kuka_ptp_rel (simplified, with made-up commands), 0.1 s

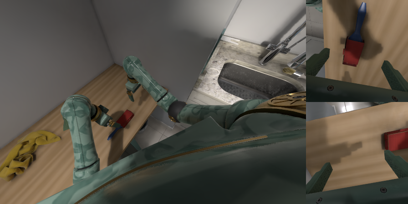R joints 35 -4 -21 84 70 -151 52, 484 -108 139, 2 -2 -100, -55 83 -2, 110. L joints 12 -6 -16 114 70 -151 25, 383 91 134, 11 -21 -97, 85 53 -2, 110. Torso joints 442. Base. Head -25 58. Camera 98 -29 645, 48 -22 -85, -42 -91 0

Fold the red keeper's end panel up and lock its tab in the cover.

END
